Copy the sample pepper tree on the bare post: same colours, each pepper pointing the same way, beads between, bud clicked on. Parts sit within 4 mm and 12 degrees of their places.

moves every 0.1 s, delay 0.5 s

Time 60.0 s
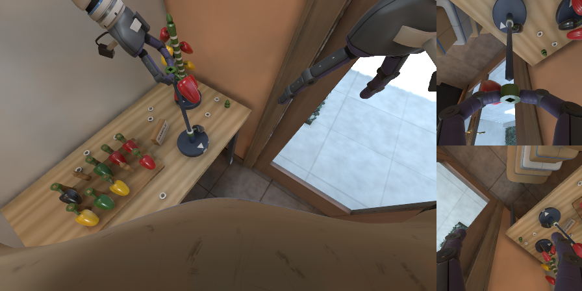C564 R551549299499599515400500492126t500425646i500574647e605480279 L477569336550587505487502599021t500521629i500483630e403508293

hold
L500501498501500500500
L500503497501501501500
L500504497
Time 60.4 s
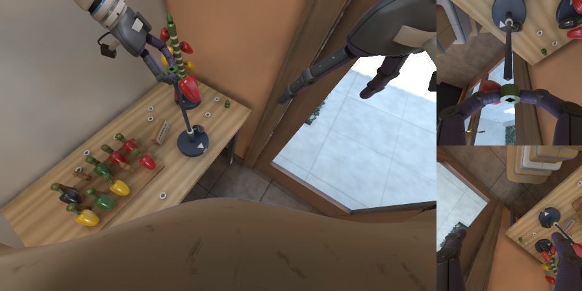C564 R551549299499599515400500492126t500425646i500574647e605480279 L477569336550586505487503599021t500521629i500483630e403509293

L500504497501501501500
L500504497501501501500
L500504497
L500505498
L499505498
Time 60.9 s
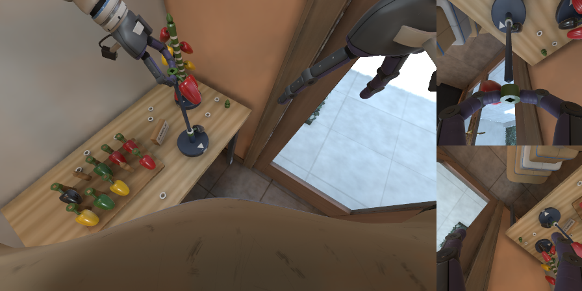C564 R551549299499599515400500492126t500425646i500574647e605480279 L477570335550587505488502599021t500521629i500483630e403509293

L499504499
L500502499
hold
hold
